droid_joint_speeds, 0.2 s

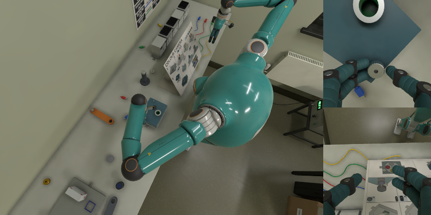R joints 106 112 -81 134 111 -88 -61, 300 -355 241, -1 0 -100, -25 97 1, 49, tips 0 -34 145, 12 33 147, -12 32 147. L joints 45 91 -40 132 -95 81 -166, 325 325 88, 0 0 -100, -76 65 0, 27, tips 0 23 145, 12 -21 146, -12 -21 146. Torso joints 465. Base. Camera 58 498 969, 23 -31 -92, -77 -64 2

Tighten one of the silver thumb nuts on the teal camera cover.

[0.00, 0.00, 0.00, 0.00, 0.00, 0.00, 0.00, 0.61, 0.000, 0.000, 0.000, 0.000, 0.000, 0.000, 0.000, 0.000, 0.000, -0.02, 0.01, 0.05, 0.01, 0.02, 0.01, 1.08, 0.77, 0.000, 0.000, 0.000, 0.000, -0.008, 0.000, 0.000, -0.011, 0.001, 0.000, 0.000, 0.000, 0.00]
